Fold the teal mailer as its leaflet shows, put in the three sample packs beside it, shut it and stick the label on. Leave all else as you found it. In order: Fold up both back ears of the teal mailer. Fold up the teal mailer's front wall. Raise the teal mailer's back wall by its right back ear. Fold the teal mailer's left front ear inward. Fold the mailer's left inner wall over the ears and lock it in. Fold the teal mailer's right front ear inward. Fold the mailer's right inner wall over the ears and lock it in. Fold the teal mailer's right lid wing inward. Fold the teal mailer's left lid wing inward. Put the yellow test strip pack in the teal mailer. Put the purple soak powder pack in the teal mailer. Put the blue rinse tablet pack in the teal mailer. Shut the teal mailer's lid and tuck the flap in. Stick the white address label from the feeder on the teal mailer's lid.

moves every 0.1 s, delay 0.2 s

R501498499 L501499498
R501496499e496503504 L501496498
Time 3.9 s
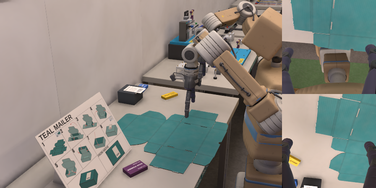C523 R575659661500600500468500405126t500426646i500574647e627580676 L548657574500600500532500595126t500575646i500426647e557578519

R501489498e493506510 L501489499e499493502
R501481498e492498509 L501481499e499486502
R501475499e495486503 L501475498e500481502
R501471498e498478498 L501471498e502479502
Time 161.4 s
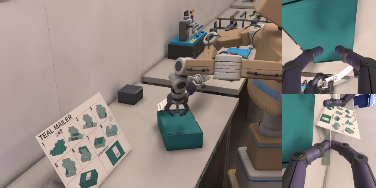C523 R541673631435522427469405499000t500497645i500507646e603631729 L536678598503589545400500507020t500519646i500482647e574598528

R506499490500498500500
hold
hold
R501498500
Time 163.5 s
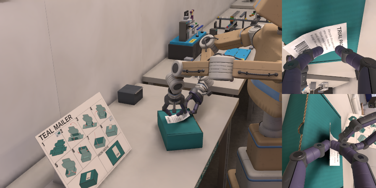C523 R551687620450540423443418494000t500496645i500507646e596632722 L535687615504589545400501507020t500519646i500482647e572605546

Rt500490499i500509500 L502513497i500498501
R502498499t500489500i500506501 Lt500505502i500495502
R504498499t500490500 Lt500507503i500493503
R507498499t500494500 Lt500509504i500492503
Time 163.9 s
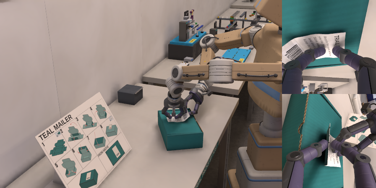C523 R551687620450540423443418494006t500489646i500512646e596632722 L534691616502589546400499507010t500513644i500487644e572609548

R510499499 Lt500510504i500491504
R513498500 Lt500512505i500490504
R515498500t500499500 Lt500513505
R517497501t500501500 Lt500515506i500489505
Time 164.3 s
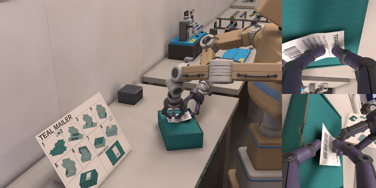C523 R552687620449540424444418494019t500480646i500516647e597632723 L534691617502589546400499507010t500513643i500486644e572609547

R520494507 Lt500516506i500490505
R523491515500499500500t500494499i500508500 Lt500517506
R526488527500500502500t500487499i500515500 Lt500517505
R523487536500500504500t500489500e534488531 L501510496t500518505
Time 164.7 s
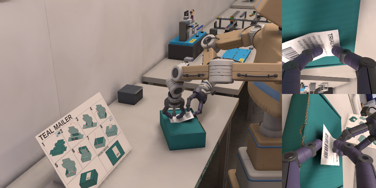C523 R557686621449540424444418494019t500480647i500516647e599633725 L535690617503588547400500507017t500514644i500480646e572609547

R523486539499500505500e541485533 L503500497t500519505
R522486536499500505500t500499500e542486528 L506490497t500519505i500493503
R515490521 L516487499t500513503i500495502
R507495507500499502500 L525488500t500498499i500503498
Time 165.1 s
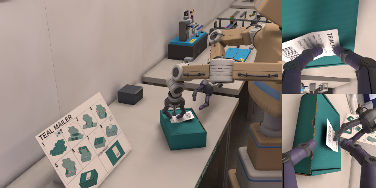C523 R567681636448537424448415494044t500469646i500529647e613628738 L535690617503589546400500507024t500520647i500480648e573608547

L520493499t500489497i500506497
R501499498 Lt500488497
Lt500492498i500503499
Lt500496499
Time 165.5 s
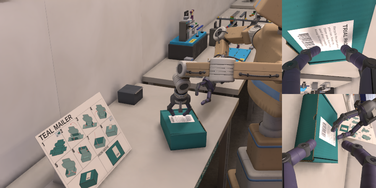C523 R570678642447535423450413495045t500469646i500531647e620626743 L542686617503589545400500506033t500527648i500478648e572605542

Li500501500
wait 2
R502500499
hold
R501499499
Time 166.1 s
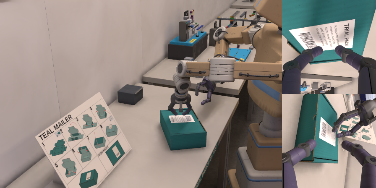C523 R570678642447535423450413495045t500469646i500531647e620626743 L542686617503589545400500507021t500519646i500481647e572605542

hold
hold
L512503500500499500500
L521508502
L518512501
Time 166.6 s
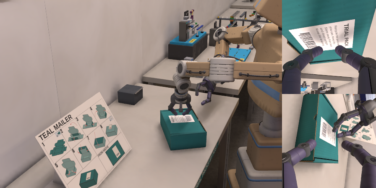C523 R570678642447535423450413495045t500469646i500531647e620626743 L543686617503589545400500506021t500519646i500481647e572605542

L510514500
L504509499
L503502498
L503488495e500490498
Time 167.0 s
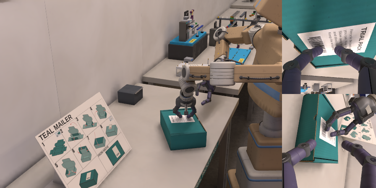C523 R571678642447535423450413495045t500469646i500531647e620626743 L548690618502589546400499506020t500518645i500481647e572608540

L503473490t500508501i500494500e500480490
L504465480t500513500i500488500e502475480
L507467470t500511500e503479469
L508469463e506480464
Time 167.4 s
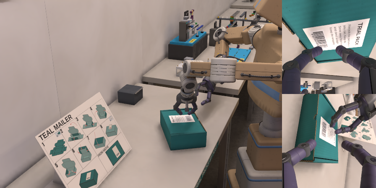C523 R570678642447535423450413495045t500469646i500531647e620626743 L549684616502589545400500506027t500523646i500479647e572604538

L508474464e507485466
L505483476e505491479
L502493491
hold
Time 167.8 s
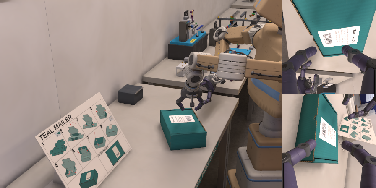C523 R570678641447535423450413495045t500469646i500531647e620626743 L552672601502589546400499505045t500531646i500470647e575595523

L501499500
hold
hold
hold
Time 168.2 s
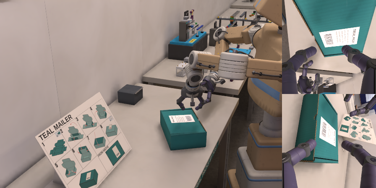C523 R570678642447535423450413495045t500469646i500531647e620626743 L552671601503589545400500506045t500531646i500470647e576594521

hold
hold
hold
hold
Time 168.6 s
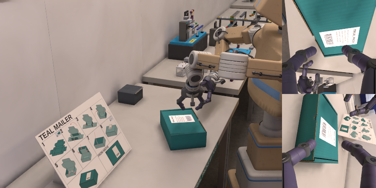C523 R570678642447535423450413495045t500469646i500531647e620626743 L552671601503589545400500506045t500531646i500470647e576594521

hold
hold
hold
hold
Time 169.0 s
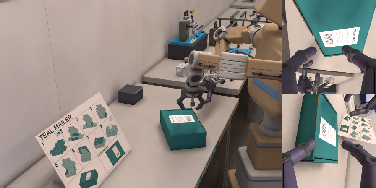C523 R570678642447535423450413495045t500469646i500531647e620626743 L552671601503589545400500506045t500531646i500470647e576594521

done
